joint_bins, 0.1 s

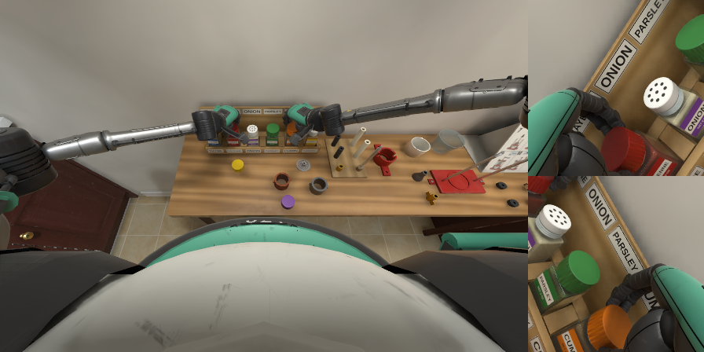R joints 89 40 -128 99 9 -28 85, 520 -109 920, 25 -2 -97, 80 56 20, 40, tips 11 18 124, 24 72 125, 7 74 125, -10 43 56, -22 42 51. L joints 59 45 -90 101 12 -50 63, 518 121 919, 25 11 -96, -91 36 -20, 39, tips 10 -20 124, 24 -73 125, 6 -74 125, -10 -43 56, -22 -42 51. Torso joints 395. Base. Head 0 63. Camera 66 1 1433, 44 0 -90, 0 -100 0

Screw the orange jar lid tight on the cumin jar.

124 123 134 128 135 106 136 68 128 128 128 128 128 128 128 128 128 128 128 128 128 128 128 141 130 114 123 148 150 104 64 128 128 128 128 128 128 128 128 128 128 128 128 128 128 128 128 128 128 128 128 128
